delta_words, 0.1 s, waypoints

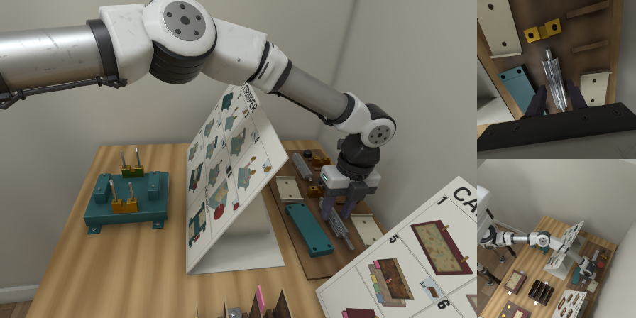R 254 441 447, -2 100 0, 98 2 17, 40. Base. Camera 480, 4 57 82, 100 -7 0

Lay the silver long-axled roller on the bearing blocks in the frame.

R down 10 tipaway 0 open 1 B500499500
